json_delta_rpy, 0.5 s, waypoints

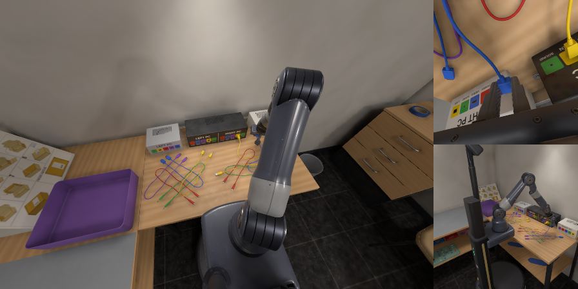R 552 -232 86, 44 -15 -89, 31 95 -1, 19. Base. Head -12 53. Camera 14 138 770, 59 -12 -80, -20 -98 0

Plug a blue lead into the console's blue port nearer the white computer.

{"arm": {"position": {"x": -4.5, "y": 144.3, "z": -1.2}, "rotation": {"roll": 0.1, "pitch": 0.1, "yaw": 15.9}, "grip": 0.00}, "base": {"forward": 0.2, "left": 0.0, "turn_left": 0.0}}
